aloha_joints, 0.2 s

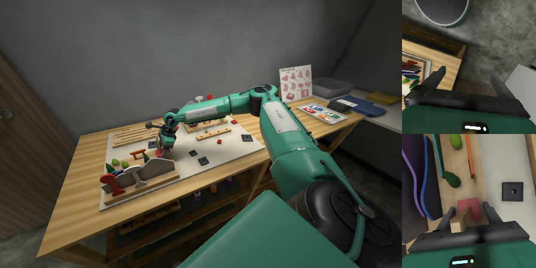R joints 95 42 -109 95 -73 53 -35, 632 -148 54, 7 42 -90, 99 -17 0, 68. L joints 117 74 -95 123 107 -103 51, 431 364 255, 0 0 -100, 0 100 0, 110. Torso joints 542. Base. Head -34 39. Camera 125 -48 564, 64 -44 -63, -57 -82 0
[2.035, 1.299, -1.665, 2.155, 1.870, -1.790, 0.885, 1.00, 1.657, 0.738, -1.897, 1.660, -1.273, 0.919, -0.615, 0.62, 0.542, 0.000, 0.000, 0.000, -0.601, 0.681]

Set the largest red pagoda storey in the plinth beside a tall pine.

[2.035, 1.299, -1.665, 2.155, 1.871, -1.790, 0.885, 1.00, 1.658, 0.737, -1.896, 1.659, -1.273, 0.920, -0.615, 0.67, 0.542, 0.000, 0.000, 0.000, -0.601, 0.681]
